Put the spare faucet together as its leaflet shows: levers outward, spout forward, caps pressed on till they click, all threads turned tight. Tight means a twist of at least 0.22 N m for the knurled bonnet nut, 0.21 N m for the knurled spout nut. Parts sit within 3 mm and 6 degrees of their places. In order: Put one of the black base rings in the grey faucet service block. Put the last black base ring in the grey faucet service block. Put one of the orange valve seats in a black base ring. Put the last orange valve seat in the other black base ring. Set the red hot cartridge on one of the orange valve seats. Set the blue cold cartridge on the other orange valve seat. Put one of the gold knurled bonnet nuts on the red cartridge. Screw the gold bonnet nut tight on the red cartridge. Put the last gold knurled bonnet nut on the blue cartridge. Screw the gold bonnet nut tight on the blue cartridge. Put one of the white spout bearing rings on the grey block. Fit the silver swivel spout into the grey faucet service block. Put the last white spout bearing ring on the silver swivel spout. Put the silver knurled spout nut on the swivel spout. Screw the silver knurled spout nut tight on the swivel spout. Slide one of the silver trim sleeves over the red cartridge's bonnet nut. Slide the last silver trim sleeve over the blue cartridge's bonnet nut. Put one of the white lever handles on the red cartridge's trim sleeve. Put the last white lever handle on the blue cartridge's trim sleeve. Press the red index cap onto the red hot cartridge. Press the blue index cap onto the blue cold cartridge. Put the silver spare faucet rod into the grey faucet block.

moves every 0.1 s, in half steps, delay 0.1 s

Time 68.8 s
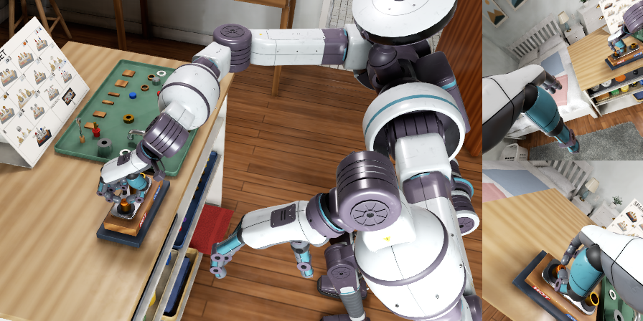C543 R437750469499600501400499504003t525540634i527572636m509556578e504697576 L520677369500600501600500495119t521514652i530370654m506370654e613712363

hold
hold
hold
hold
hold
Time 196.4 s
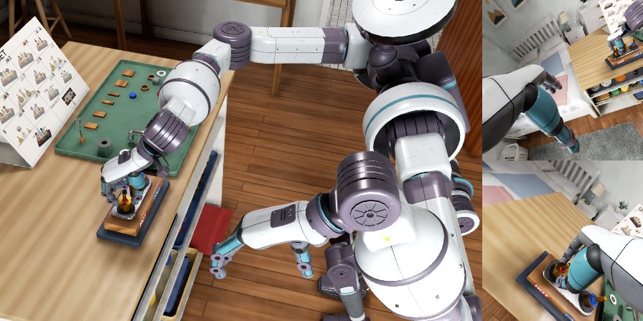C543 R438748468500600500400500498014t517534653i524581654m509555579e504695577 L520677369500600501600500495119t521514652i530370654m506370654e613712363

R498500500500506500500
R498500500500508500500
R500500500500500500500t513528491i502478493
R500500500500496500500
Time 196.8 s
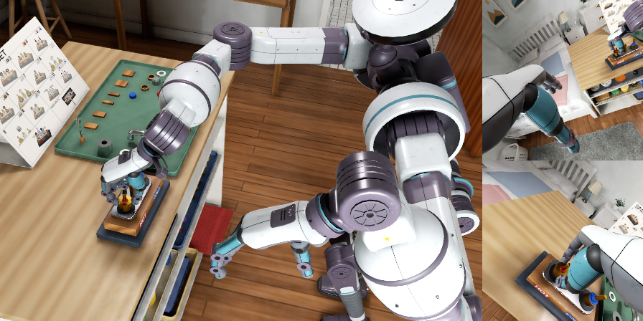C543 R438748468500600501400500501014t517534653i524581654m509555579e504695577 L520677369500600501600500495119t521514652i530370654m506370654e613712363

hold
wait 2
Rt510523493i502482495
Rt504509498i501493498
Rt500499500i500501500
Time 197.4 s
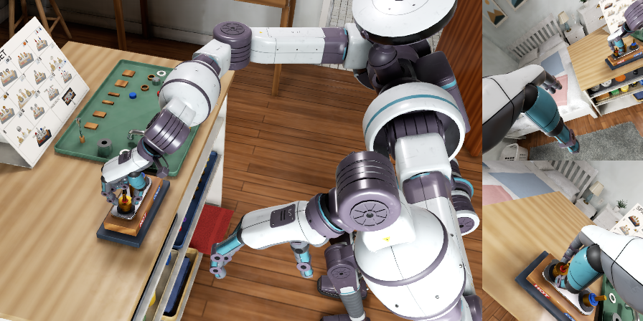C543 R438748468500600501400500499014t519534653i523582654m509555579e504695577 L520677369500600501600500495119t521514652i530370654m506370654e613712363

hold
Rt501499500
Rt501500500i500501500
Rt501498500i499502500
Rt502493500i499507500m500499503
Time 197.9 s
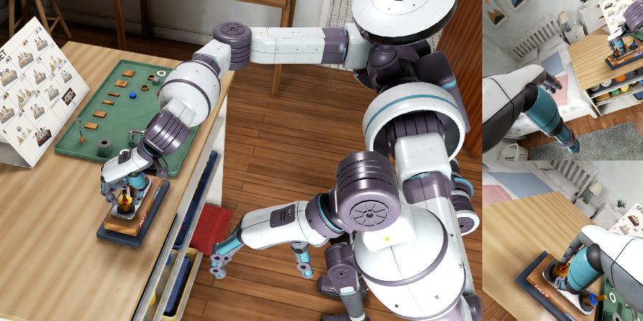C543 R438748468500600501400500500018t518531653i523584654m509555579e504695577 L520677369500600501600500495119t521514652i530370654m506370654e613712363

Rt503490500i499510500m500500507
Rt502494500i499507500m500500507
Ri499502500m500500508
Ri500499500m500500507
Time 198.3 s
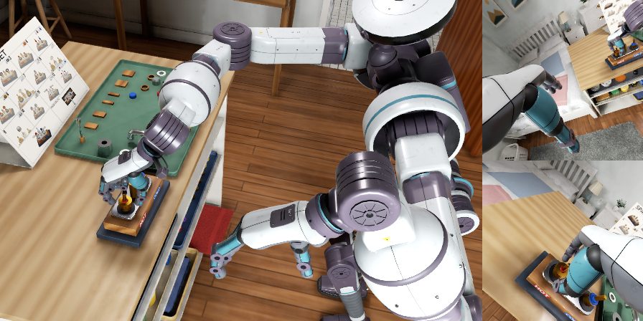C543 R438748468500600501400500500030t521523653i522593654m509555586e504695577 L520677369500600501600500495119t521514652i530370654m506370654e613712363

R500498500t501501500m500499506
R500488500
R500472500
R500454500
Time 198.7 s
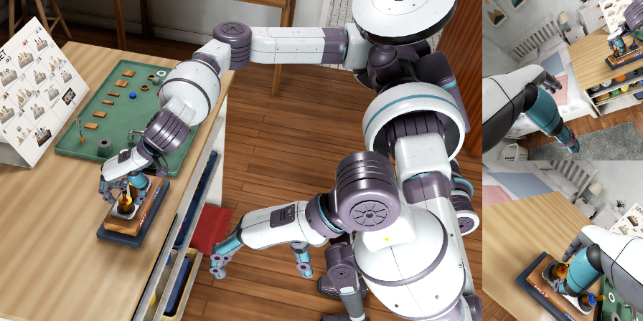C543 R438746468500600501400500500028t521524653i522592654m509554592e504694577 L520677369500600501600500495119t521514652i530370654m506370654e613712363

R502442504e500464500
R508450529500492500500
R516470561500484500500
R520490588500480498500
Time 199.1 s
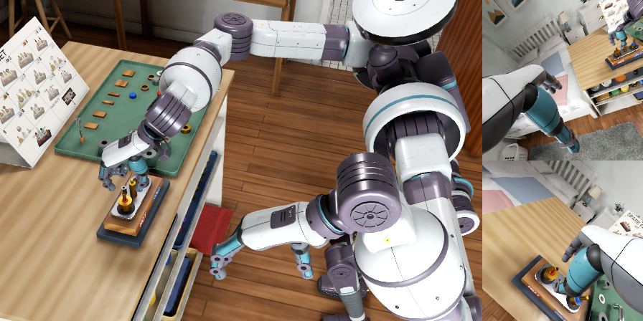C543 R440736474499600501400499494028t521524653i522592654m509554592e503689585 L520678369500600501600500495119t521514652i530370654m506370654e613712363

R523500598500478498500e504506617
R525506598500476498500e512506623
R525506598500476498500e518510622
R525508598500476498500e524512618
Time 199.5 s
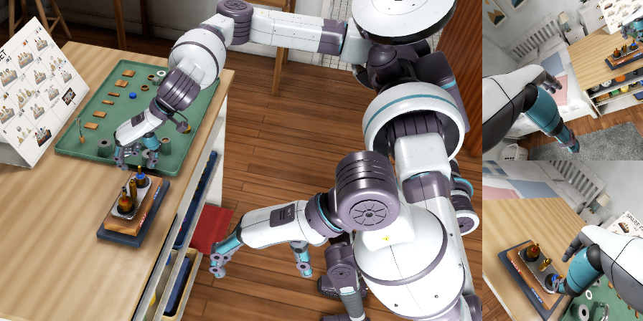C543 R445736494499600501403499477028t521524653i522592654m509554592e506690611 L520677369500600501600500495119t521514652i530370654m506370654e613712363

R525510598500476498500e530514616
R525510598500476498500e534516611
R525512598500476496500e539518605
R525514598500476496500e545516605
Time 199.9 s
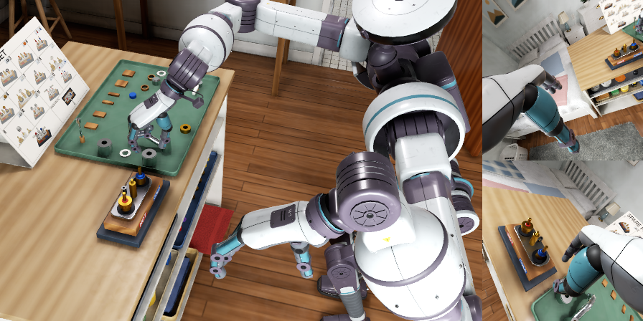C543 R451738515499600501408499460028t521524653i522592654m509554592e513694634 L520677369500600501600500495119t521514652i530370654m506370654e613712363

R525514598500476498500e551516604
R525518598500476498500e554518596
R523516598498476498500e560514594
R523520598498476496500
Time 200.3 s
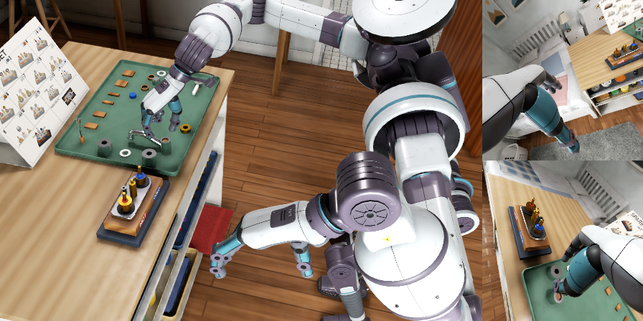C543 R456741536499600501417499445028t521524653i522592654m509554592e524697655 L520677369500600501600500495119t521514652i530370654m506370654e613712363

R525520598500476498500
R525524596500476498500
R526526594500476498500e567512573
R524532592500478498500e566512565
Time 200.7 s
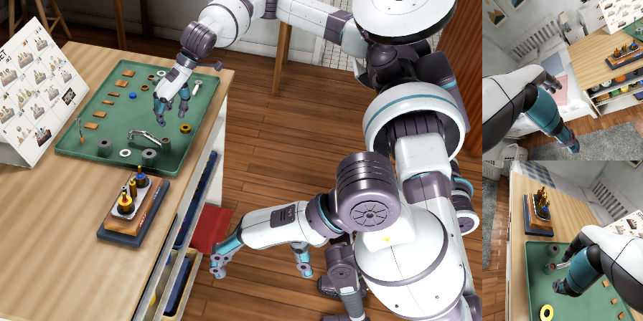C543 R462746556499600501428500431028t521524653i522592654m509554592e539700672 L520677369500600501600500495119t521514652i530370654m506370654e613712363

R522536588500478498500e564514559
R519540573500482498500
R514544557500486498500
R508542535500492498500
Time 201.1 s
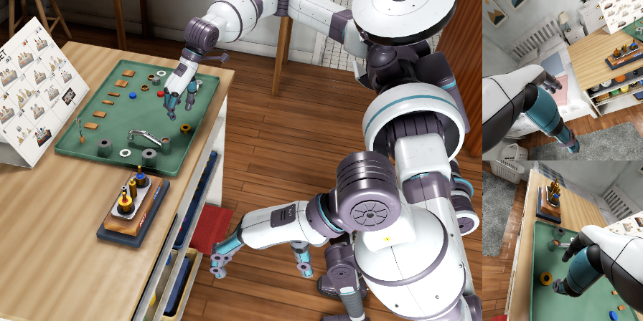C543 R466754572499600501438500422028t521524653i522592654m509554592e550704682 L520677370500600501600500495119t521514652i530370654m506370654e613712363

R503534516
R502520504
hold
hold
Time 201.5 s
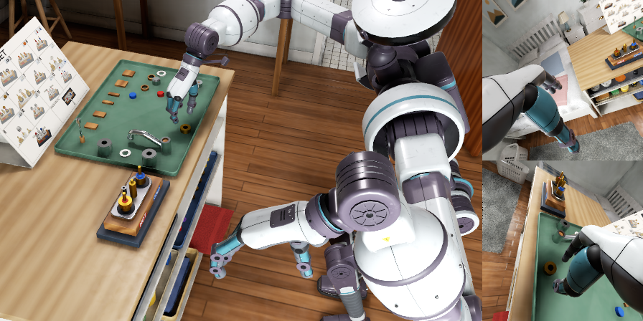C543 R467759574499600501439500421028t521524653i522592654m509554592e552706684 L520677369500600501600500495119t521514652i530370654m506370654e613712363

R500500500
hold
R500504498500498500500
R502506494
R505508492498498500500
R505508492
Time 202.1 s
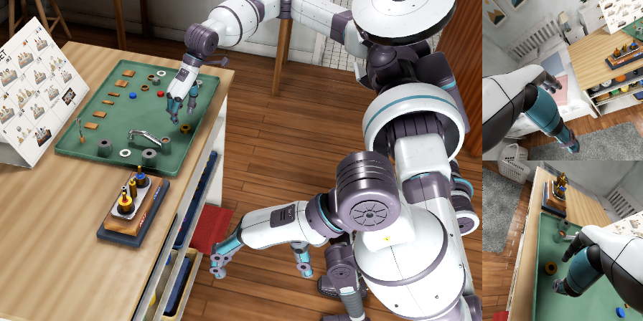C543 R467759573499600501440500420028t521524653i522592654m509554592e552707683 L520677369500600501600500495119t521514652i530370654m506370654e613712363

R505506492
R505506490
R505506490
R505506490
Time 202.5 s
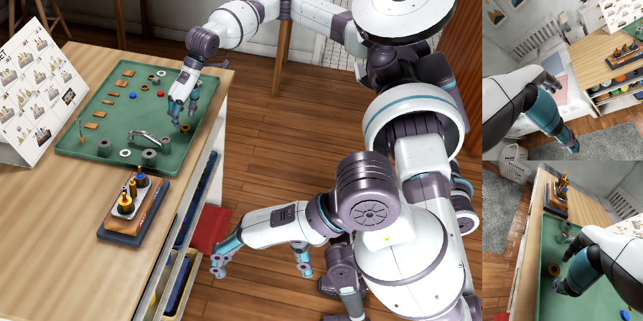C543 R468761571499600500440500420028t521524653i522592654m509554592e551708683 L520677369500600501600500495119t521514652i530370654m506370654e613712363

R505506492
R505506492
R502508494
R502510496
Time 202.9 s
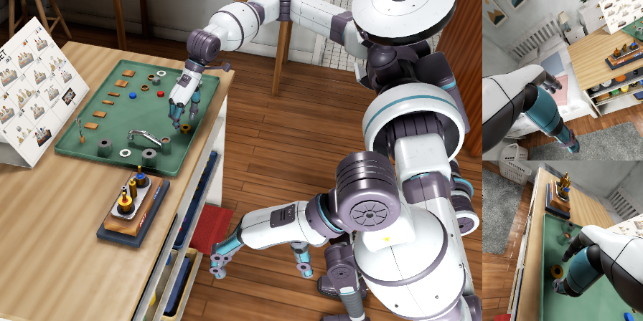C543 R469762570499600500440500420028t521524653i522592654m509554592e551708682 L520677369500600501600500495119t521514652i530370654m506370654e613712363

R500512498
R500512500e498496498
R500512500
R500510500
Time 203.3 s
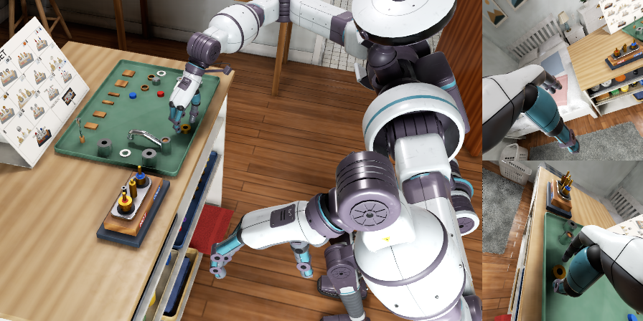C543 R469765569500600500440500420028t521524653i522592654m509554592e551708682 L520677369500600501600500495119t521514652i530370654m506370654e613712363

R500510500
R500506500
R500504500
R500504500
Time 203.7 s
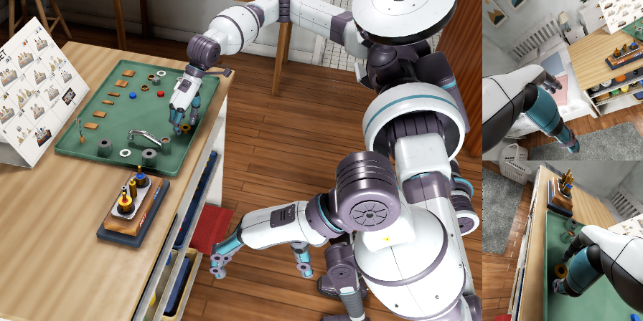C543 R469766569499600500440500420028t521524653i522592654m509554592e551709682 L520677369500600501600500495119t521514652i530370654m506370654e613712363

R500504500
R500504500
R500504500
hold
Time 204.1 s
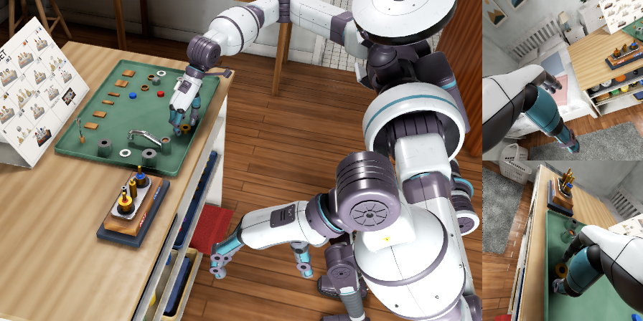C543 R469767569499600500440500420028t521524653i522592654m509554592e551709682 L520677369500600501600500495119t521514652i530370654m506370654e613712363

R500500500
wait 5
R500500502
R500500502502500500500t500504500i500496500
hold
Rt500504500
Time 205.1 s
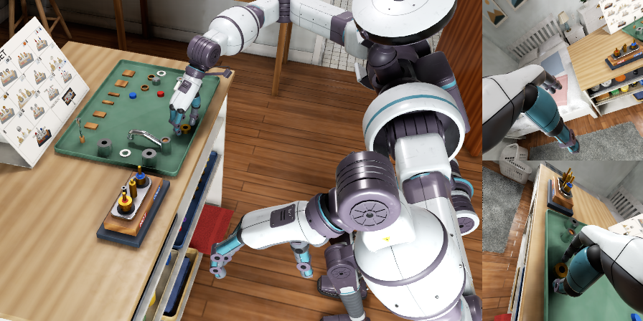C543 R469767569499600501440500420025t522527653i522590654m509554592e551709682 L520677369500600501600500495119t521514652i530370654m506370654e613712363

Rt500504500i501496500
hold
Rt500504500i501496500
Rt500504500i500496500
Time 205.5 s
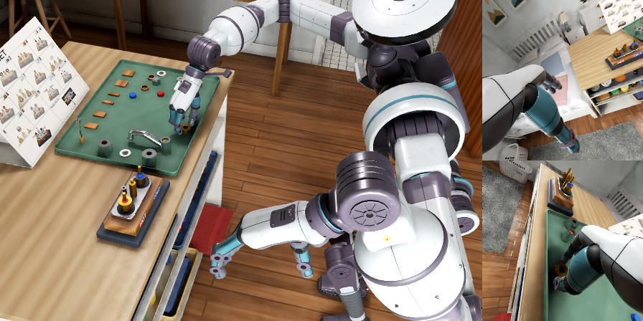C543 R469767569499600501440500420019t522530653i523586654m509554592e551709682 L520677369500600501600500495119t521514652i530370654m506370654e613712363

hold
Rt500504500i500496500
Rt500502499i500498499
Rt500506499i501494499m500500497
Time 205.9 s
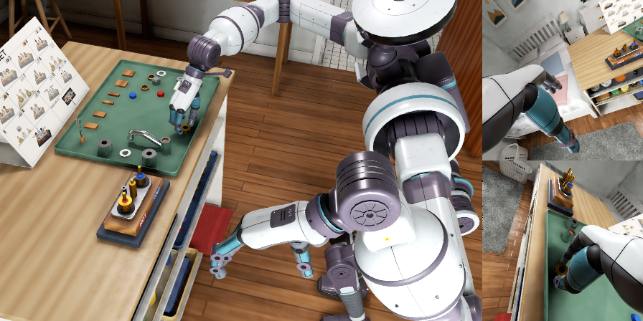C543 R469767569499600501440500420016t522533653i523584655m509554592e551709682 L520677369500600501600500495119t521514652i530370654m506370654e613712363

Rt500510497i501490497m500499496
hold
Rt501511498i502489498m500500496
Rm500500496
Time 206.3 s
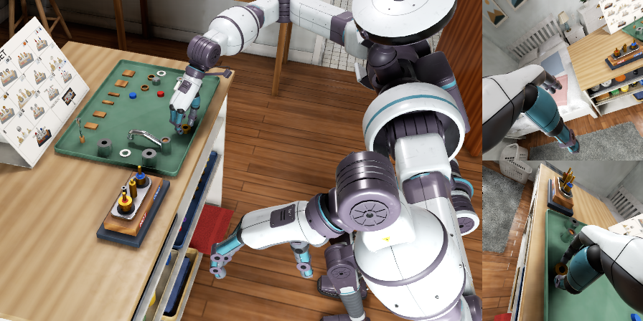C543 R469767569499600501440500420014t521534653i523583654m509553588e551709682 L520677369500600501600500495119t521514652i530370654m506370654e613712363

Rm500500496
Ri501490498m500500496
hold
R500500500m500500496
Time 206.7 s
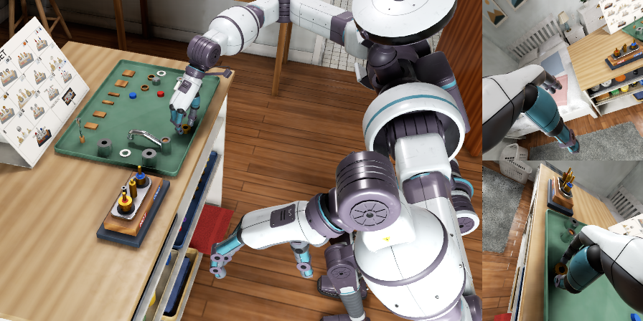C543 R469767569499600501440500420014t522534653i523583655m509554583e551709682 L520677369500600501600500495119t521514652i530370654m506370654e613712363

R500490500
R500476500
R498458494m500502498
R495446484500504500500
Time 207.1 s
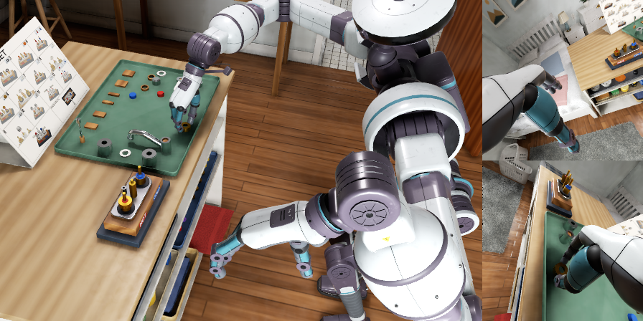C543 R469762569499600501440500420014t522534653i523583655m509554580e550708682 L520677370500600501600500495119t521514652i530370654m506370654e613712363

R489436463500508500500
R482436445500512500500e454470465
R477440426500516500500e439468448
R474448416500520500500e436472441
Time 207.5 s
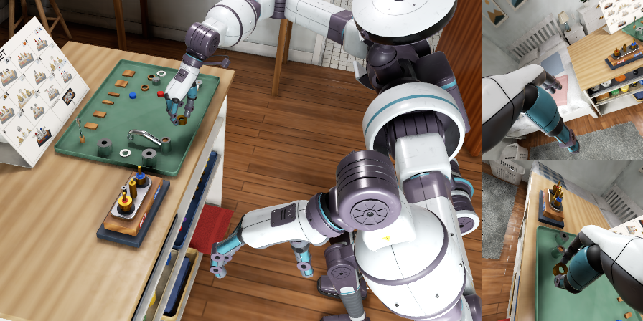C543 R465749558500600500433500426015t522534653i523583655m509555579e541702675 L520677370500600501600500495119t521514652i530370654m506370654e613712363

R472456410500520500500e431476429
R472462410500520500500e433478425
R472468408500522502500e435480419
R472472406500522502500e440480418
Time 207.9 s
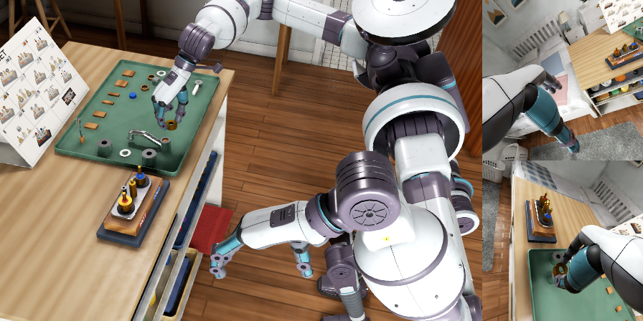C543 R459740539500600500422500437015t522534653i523583655m509555579e527697659 L520677369500600501600500495119t521514652i530370654m506370654e613712363

R473476404500522502500e442480412
R473480404500522502500e446480410
R470482406500522502500e450482406
R470484406500520502500e455486403
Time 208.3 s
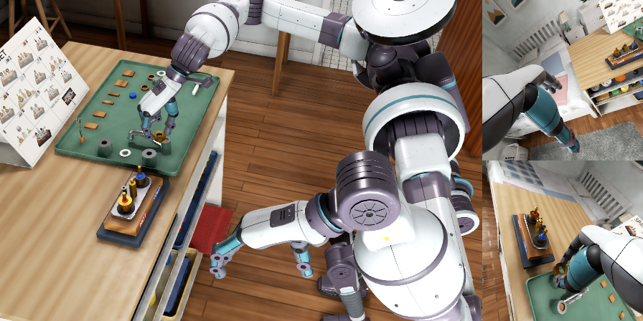C543 R453736518501600500413501451015t522534653i523583655m509555579e515693639 L520677369500600501600500495119t521514652i530370654m506370654e613712363

R470484406500520502500e459480397
R472490410502520502500
R476494418500518502500
R481500433500516502500
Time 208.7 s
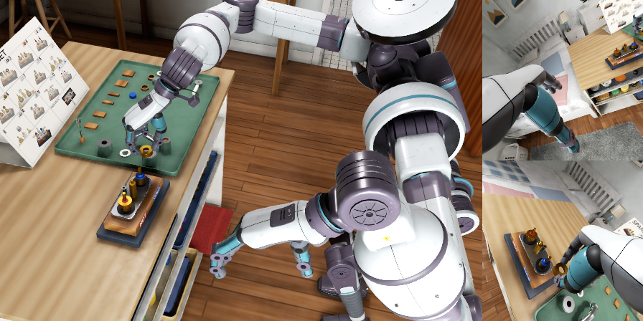C543 R447733499501600500407501464015t522534653i523583655m509555579e507690618 L520677369500600501600500495119t521514652i530370654m506370654e613711363

R487508457500510502500
R493516479500506502500
R498514496500502502500
hold
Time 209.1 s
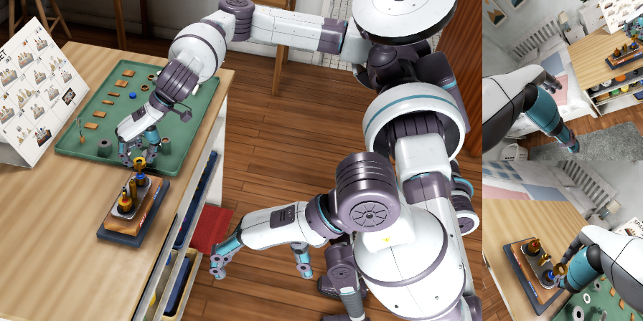C543 R445736493500600500405500469015t522534653i523583655m509555579e506691611 L520677369500600501600500495119t521514652i530370654m506370654e613712363

R500500500
hold
hold
R498502498
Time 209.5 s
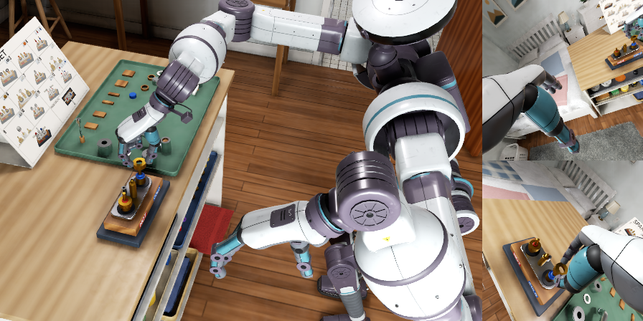C543 R445736493500600500405500469015t522534653i523583655m509555579e506691611 L520677369500600501600500495119t521514652i530370654m506370654e613712363

R496504498
R498508500e500496500
R498510500
R500510500
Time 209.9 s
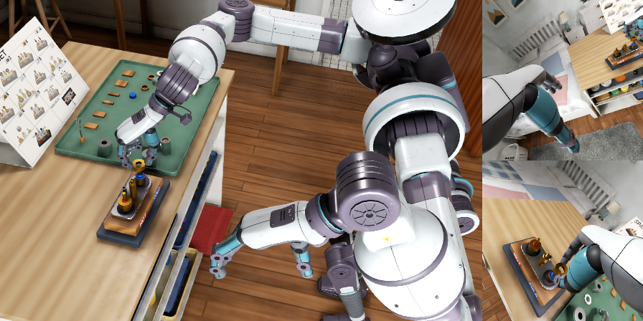C543 R444737493500600500405500469015t522534653i523583655m509555579e506691611 L520677369500600501600500495119t521514652i530370654m506370654e613712363

R500510500
R500512500
R500512500
R500512500
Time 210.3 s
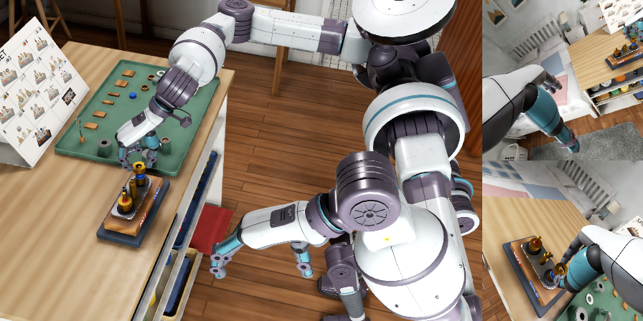C543 R444740492500600500405500469015t522534653i523583655m509555579e506693611 L520677369500600501600500495119t521514652i530370654m506370654e613712363

R500510500
R500510500
R500510500
R500512500
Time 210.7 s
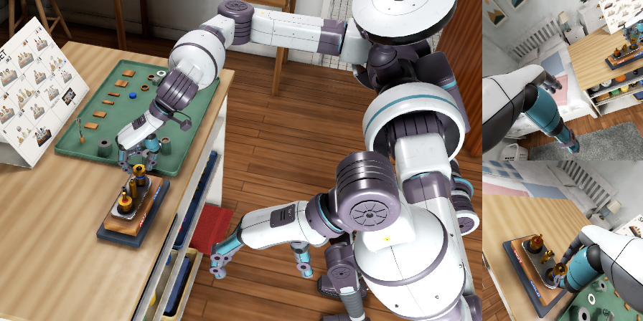C543 R444742492500600500405500469015t522534653i523583655m509555579e506694611 L520677369500600501600500495119t521514652i530370654m506370654e613712363

R500512500
R500512500
R500512500
R500508500
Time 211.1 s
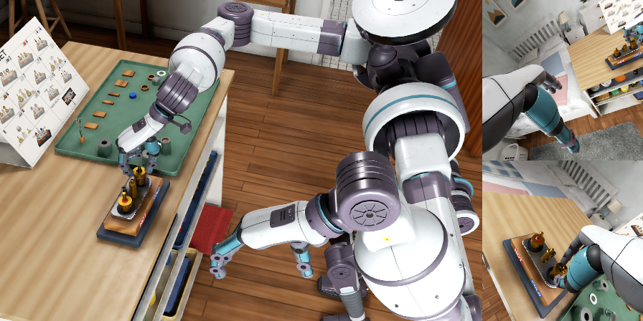C543 R444744492500600500405500469015t522534653i523583655m509555579e506696611 L520677369500600501600500495119t521514652i530370654m506370654e613712363

R500504500
R500502500
hold
R500502500
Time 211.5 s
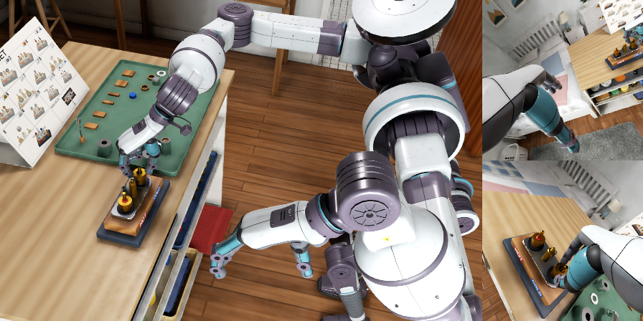C543 R444745492500600500405500469015t522534653i523583655m509555579e506696611 L520677369500600501600500495119t521514652i530370654m506370654e613712363

R500504500
hold
R500502500
R500504500
R500506500
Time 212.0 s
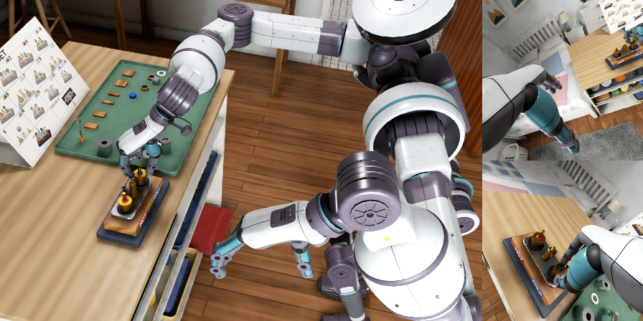C543 R444746492499600500405500469015t522533653i523582654m509555579e506696611 L520677369500600501600500495119t521514652i530370654m506370654e613712363

R500500500
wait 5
Rt501506499i501494499m500500501
Rt500496500i500504500m500500503
Rt498495500i502505500m500500504
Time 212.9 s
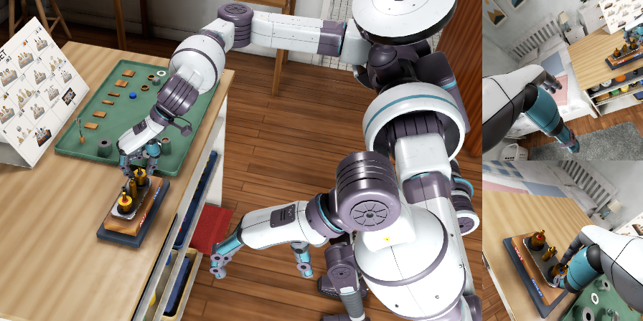C543 R444746493500600500405500469016t522533653i523583655m509555580e506696611 L520677369500600501600500495119t521514652i530370654m506370654e613712363

Rt492497500i508503500
Rt484503500i515497500m500500503
Rt481509500i518491500
Rt485511500i513490500m500500502
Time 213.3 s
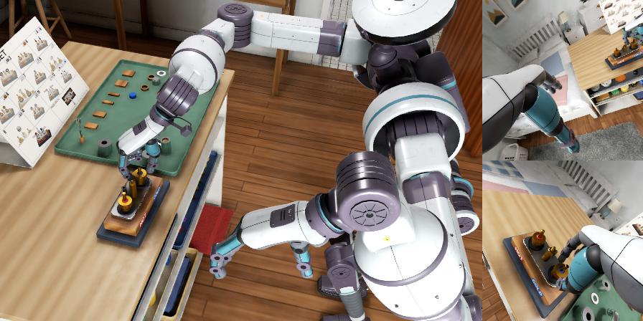C543 R444746492500600500405500469016t507532654i538583655m509555584e506696611 L520677369500600501600500495119t521514652i530370654m506370654e613712363

Rt495511500i504490499m500500502
Rt505512499i496489498
Rt510513499i493488497
Rt511507500i494492498m500500501
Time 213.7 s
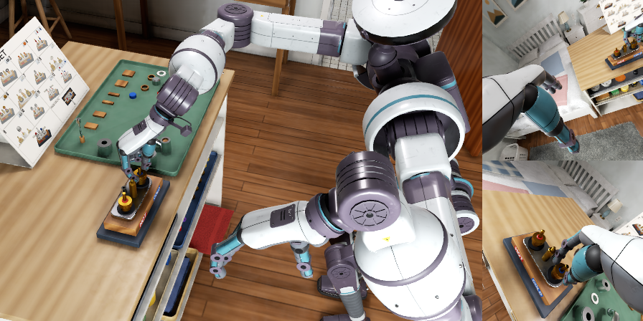C543 R444746493500600500405500469000t502543653i541573654m509555586e506696611 L520677369500600501600500495119t521514652i530370654m506370654e613712363

Ri495493498
Rt512505500i494494498
Rt512506499i493494497m500500501
Rt514506498i492494497
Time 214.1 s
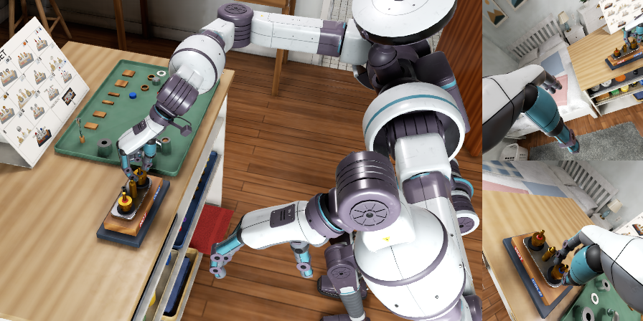C543 R444746493500600500405500469006t506539654i537576655m509555587e506696611 L520677369500600501600500495119t521514652i530370654m506370654e613712363

Rt514507497i491494496
Rt515508497i492493497
Rt514510497i493491497
Ri495490497
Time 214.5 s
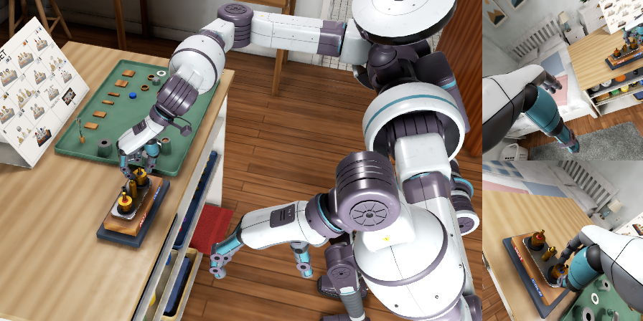C543 R444746493500600500405500469013t517534654i527581655m509555587e506696611 L520677369500600501600500495119t521514652i530370654m506370654e613712363

Rt505499500i496502500
Rt502496500i498504500
Rt501495500i500505500
Rt495497500i505503500
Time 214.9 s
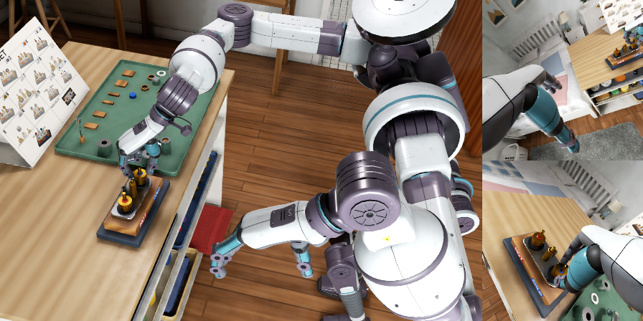C543 R445746492500600500405500469019t521531654i523585655m509555587e506696611 L520677369500600501600500495119t521514652i530370654m506370654e613712363

Rt487501500i512499500
Rt482507500i518493500
Rt483510500i517490500
Rt492511499i509490499
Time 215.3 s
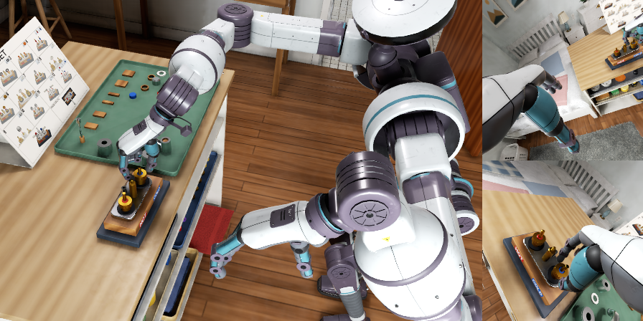C543 R444746492500600500405500469013t504534654i541580655m509555587e506696611 L520677369500600501600500495119t521514652i530370654m506370654e613712363

Rt502512499i499489498
Rt509513499i493488497
Rt511508501i493491498
Rt510506500
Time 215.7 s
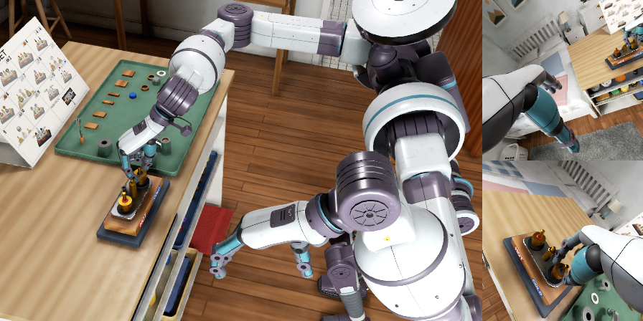C543 R445746493500600500405500469001t504542653i541573654m509555587e506696611 L520677369500600501600500495119t521514652i530370654m506370654e613712363

Rt510506500i494494498
Rt511506499i493494497
Rt513506499i492494497
Rt515506498i492494497
